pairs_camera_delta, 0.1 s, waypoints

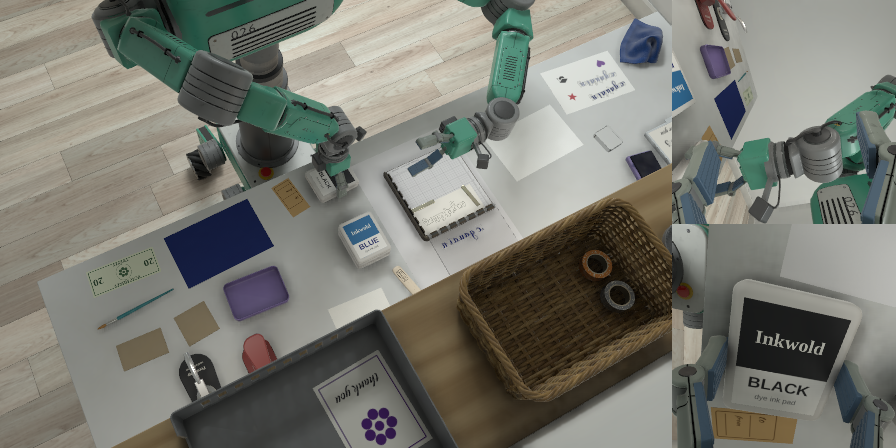R -11 -112 1510, -4 40 92, 49 81 -33, 83. L 169 -139 1334, -88 42 -22, 4 -40 -92, 102. Base. Camera 1368, 4 -40 -92

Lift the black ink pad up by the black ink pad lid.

R: position x=+1 y=-13 z=-29 rotation rx=+6.9 ry=+4.0 rz=+4.4 grip=-12 | L: position x=-1 y=-1 z=-1 rotation rx=+0.6 ry=-0.3 rz=+0.2 | base forward=+0 left=+0 turn_left=+0.0
